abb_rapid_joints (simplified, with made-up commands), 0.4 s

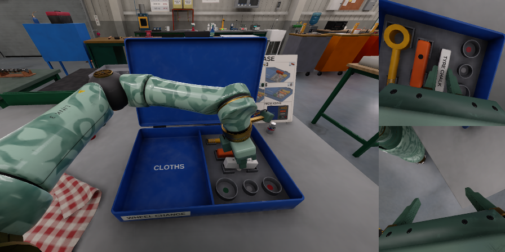R joints 112 77 -69 130 -125 139 -97, 390 -328 148, 1 0 -100, 98 18 1, 110. L joints 112 23 -93 105 -116 85 -3, 523 4 57, 15 -26 -95, -87 -49 0, 22. Torso joints 178. Base. Head 25 39. Camera 220 36 401, 71 33 -62, 43 -90 0
T_ROB_R: MoveAbsJ [112.3,76.7,-69.4,130.5,-125.1,139.2,-96.9], v10, fine, tool0;
T_ROB_R: g_MoveTo 110.0;
T_ROB_L: MoveAbsJ [112.2,23.5,-93.0,104.9,-116.3,84.8,-2.9], v10, fine, tool0;
T_ROB_L: g_MoveTo 21.6;
Set_torso [178.4];
Set_base [0.0,0.0,0.0];
Set_head [25.2,38.6];

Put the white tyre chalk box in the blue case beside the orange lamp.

T_ROB_R: MoveAbsJ [112.2,76.8,-69.5,130.3,-125.2,139.2,-97.0], v10, fine, tool0;
T_ROB_L: MoveAbsJ [109.2,24.8,-92.4,106.6,-119.3,80.5,-0.2], v30, fine, tool0;
T_ROB_L: g_MoveTo 19.0;
Set_head [25.1,38.5];
